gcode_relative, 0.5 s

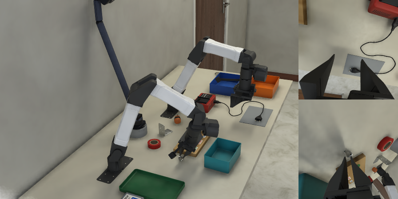R 297 -125 24, -34 37 -86, -92 3 38, 13. L 398 295 111, -6 -1 -100, -3 100 -1, 75. Camera 860 -1421 975, -44 79 -43, 89 46 -5

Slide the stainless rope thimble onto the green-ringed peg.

T1 G91 G1 X-1.1 Y-0.6 Z-3.4 A0.0 B0.1 C0.0 S13.4
